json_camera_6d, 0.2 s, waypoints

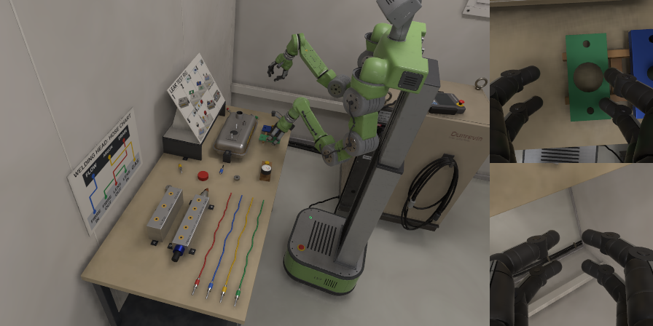R 166 -492 1929, -41 49 77, -77 -64 -1, 22, tips 18 -19 147, 18 19 146, -18 19 146, -18 -19 147. L 148 -138 1818, -49 55 67, 31 -61 73, 65, tips 18 41 147, 18 -40 147, -18 -40 147, -18 40 147. Base. Camera 1136, 7 -75 -66
{"right": {"position": [0.166, -0.492, 1.929], "rotation": [-0.488, 0.594, -0.639, -0.769, -0.640, -0.008], "gripper": 0.022, "thumb": [0.018, -0.019, 0.147], "index": [0.018, 0.019, 0.146], "middle": [-0.018, 0.019, 0.146], "ring": [-0.018, -0.019, 0.147]}, "left": {"position": [0.148, -0.138, 1.818], "rotation": [-0.814, -0.567, -0.127, 0.310, -0.609, 0.730], "gripper": 0.065, "thumb": [0.018, 0.041, 0.147], "index": [0.018, -0.040, 0.147], "middle": [-0.018, -0.040, 0.147], "ring": [-0.018, 0.040, 0.147]}, "base": [0.000, 0.000, 0.000]}

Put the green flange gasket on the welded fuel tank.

{"right": {"position": [0.166, -0.492, 1.929], "rotation": [-0.488, 0.595, -0.639, -0.769, -0.639, -0.008], "gripper": 0.022, "thumb": [0.018, -0.019, 0.147], "index": [0.018, 0.019, 0.147], "middle": [-0.018, 0.019, 0.147], "ring": [-0.018, -0.019, 0.147]}, "left": {"position": [0.148, -0.138, 1.820], "rotation": [-0.815, -0.564, -0.130, 0.311, -0.616, 0.723], "gripper": 0.065, "thumb": [0.018, 0.041, 0.147], "index": [0.018, -0.040, 0.147], "middle": [-0.018, -0.040, 0.147], "ring": [-0.018, 0.040, 0.147]}, "base": [0.000, 0.000, 0.000]}
